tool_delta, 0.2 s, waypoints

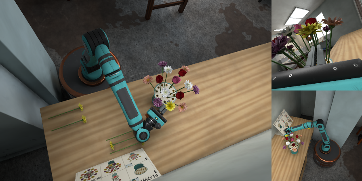R 288 928 295, 66 -28 70, 75 24 -61, 4. Base. Camera 1968, 10 92 37, 99 -11 0

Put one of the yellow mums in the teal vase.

R501500500500500500524 B500500500
